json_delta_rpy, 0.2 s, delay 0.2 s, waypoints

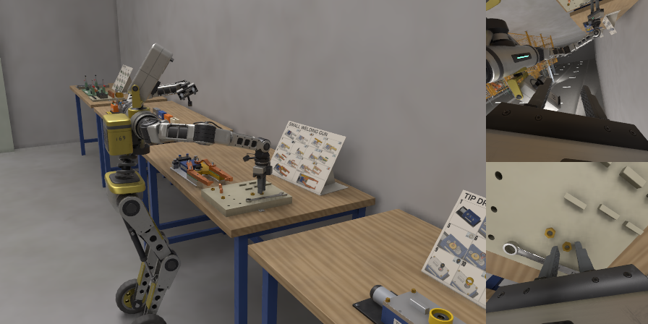R 486 -435 907, 0 0 -100, 70 71 0, 31. L 354 216 1244, -20 -98 -6, 88 -21 43, 56. Base. Camera -375 -2223 1664, 38 88 -30, 92 -39 0

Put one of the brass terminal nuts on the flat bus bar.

{"right": {"position": {"x": 0.5, "y": -1.2, "z": -8.6}, "rotation": {"roll": 0.0, "pitch": -0.1, "yaw": 0.3}}, "left": {"position": {"x": -0.2, "y": 0.3, "z": -0.6}, "rotation": {"roll": 0.1, "pitch": 0.1, "yaw": 0.0}}}
